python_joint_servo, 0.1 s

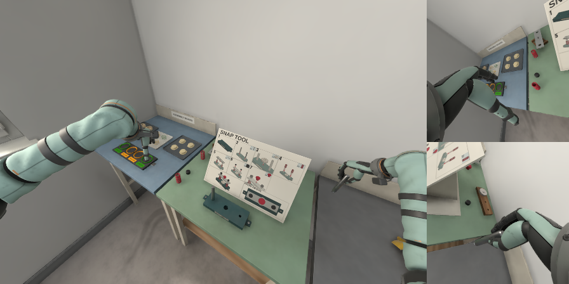R joints 8 46 40 94 89 -110 13, 390 -583 1000, 0 0 -100, 100 1 0, 9, tips 13 28 104, 18 49 105, 3 50 105. L joints 70 51 -46 105 88 -110 95, 541 153 1114, 0 0 -100, -100 0 0, 81, tips 13 10 103, 18 -89 104, 3 -90 105. Torso joints 312. Base. Camera 112 -13 1455, 79 -13 -61, -15 -99 1
right.servo_j([0.141, 0.798, 0.706, 1.634, 1.547, -1.918, 0.222])
right.gripper.move(0.009)
right.move_thumb(0.013, 0.028, 0.104)
right.move_index(0.018, 0.049, 0.105)
right.move_middle(0.003, 0.050, 0.105)
left.servo_j([1.229, 0.886, -0.804, 1.829, 1.540, -1.919, 1.652])
left.gripper.move(0.081)
left.move_thumb(0.013, 0.010, 0.103)
left.move_index(0.018, -0.089, 0.104)
left.move_middle(0.003, -0.090, 0.105)
torso.move(0.312)
base.move(0.000, 0.000, 0.000)

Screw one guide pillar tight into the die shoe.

right.servo_j([0.138, 0.799, 0.709, 1.635, 1.550, -1.920, 0.223])
right.gripper.move(0.000)
right.move_thumb(0.014, 0.038, 0.101)
right.move_index(0.017, 0.042, 0.103)
right.move_middle(0.003, 0.046, 0.103)
left.servo_j([1.230, 0.888, -0.804, 1.835, 1.542, -1.922, 1.659])
base.move(0.033, 0.029, -0.116)
